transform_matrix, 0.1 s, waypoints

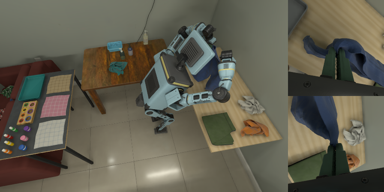R 513 -120 1229, 45 1 -89, 89 3 45, 3. L 497 200 1230, 44 2 -90, 35 -92 15, 5. Base. Camera -301 -886 2207, 6 55 -83, 99 -16 -4
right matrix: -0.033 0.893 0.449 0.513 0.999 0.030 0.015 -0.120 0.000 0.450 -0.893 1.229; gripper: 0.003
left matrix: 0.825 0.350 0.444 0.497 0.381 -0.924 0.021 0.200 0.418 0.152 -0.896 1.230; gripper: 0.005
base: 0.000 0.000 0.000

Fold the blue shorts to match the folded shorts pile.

right matrix: -0.024 0.876 0.482 0.509 1.000 0.024 0.008 -0.124 -0.005 0.482 -0.876 1.252; gripper: 0.000
left matrix: 0.832 0.360 0.422 0.498 0.389 -0.921 0.018 0.198 0.395 0.149 -0.907 1.254; gripper: 0.000
